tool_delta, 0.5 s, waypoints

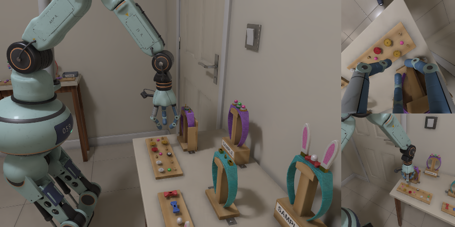R -25 424 900, 1 100 0, 81 -1 59, 34, tips 0 -25 146, 21 12 147, -22 13 146. Base. Camera 526, 0 39 92, 100 1 0

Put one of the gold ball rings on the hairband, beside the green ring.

R502494573500500487501t500499500i500500500m500500500 B500500500
